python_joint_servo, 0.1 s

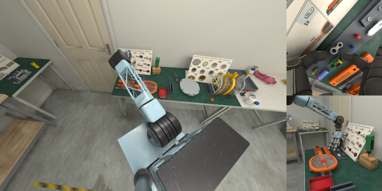R joints -1 74 -36 57 38 63 147, 889 -221 34, -7 0 -100, -100 0 7, 37, tips 0 -31 158, 30 123 159, 0 29 160, -30 125 157. Torso joints 572. Camera 0 164 913, 47 -32 -82, -55 -83 0
arm.servo_j([-0.024, 1.294, -0.632, 1.002, 0.672, 1.101, 2.570])
arm.gripper.move(0.037)
arm.move_thumb(0.000, -0.031, 0.158)
arm.move_index(0.030, 0.123, 0.159)
arm.move_middle(0.000, 0.029, 0.160)
arm.move_ring(-0.030, 0.125, 0.157)
torso.move(0.572)

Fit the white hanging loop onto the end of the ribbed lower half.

arm.servo_j([-0.019, 1.313, -0.626, 0.994, 0.676, 1.088, 2.570])
arm.gripper.move(0.027)
arm.move_thumb(0.000, -0.026, 0.158)
arm.move_index(0.030, 0.125, 0.157)
arm.move_middle(0.000, 0.025, 0.160)
